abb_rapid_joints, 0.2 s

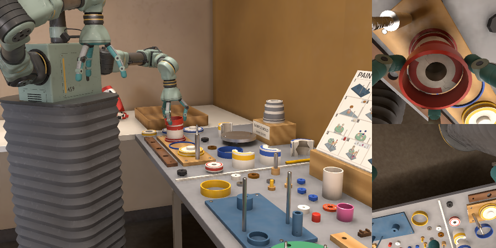R joints 118 41 -78 122 -103 130 130, 341 -170 370, 0 0 -100, 0 100 0, 142, tips 0 -82 147, 71 41 147, -71 41 147. L joints 76 91 -85 140 -132 101 59, 283 403 113, 6 5 -100, 77 64 7, 79, tips 0 49 146, 41 -23 146, -40 -23 146. Torso joints 381. Base. Camera 1159 -1138 473, -46 86 -21, 89 46 -2
T_ROB_R: MoveAbsJ [117.6,41.4,-77.9,121.5,-102.6,130.0,129.6], vmax, fine, tool0;
T_ROB_R: g_MoveTo 142.1;
T_ROB_R: Set_thumb [0.0,-81.8,146.7];
T_ROB_R: Set_index [70.7,40.8,146.7];
T_ROB_R: Set_middle [-70.7,40.8,146.7];
T_ROB_L: MoveAbsJ [76.2,90.8,-85.0,140.2,-132.5,101.4,58.6], vmax, fine, tool0;
T_ROB_L: g_MoveTo 78.6;
T_ROB_L: Set_thumb [0.0,49.1,146.5];
T_ROB_L: Set_index [40.5,-22.8,146.1];
T_ROB_L: Set_middle [-40.4,-22.5,146.1];
Set_torso [380.6];
Set_base [0.0,0.0,0.0];

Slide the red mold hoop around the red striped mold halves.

T_ROB_R: Set_index [70.7,40.8,146.8];
T_ROB_L: MoveAbsJ [75.9,90.8,-85.2,139.5,-132.5,100.7,58.3], vmax, fine, tool0;
T_ROB_L: g_MoveTo 63.7;
T_ROB_L: Set_thumb [0.0,35.4,144.7];
T_ROB_L: Set_index [23.2,-12.6,142.8];
T_ROB_L: Set_middle [-23.9,-12.2,142.1];
Set_base [0.2,0.0,0.0];
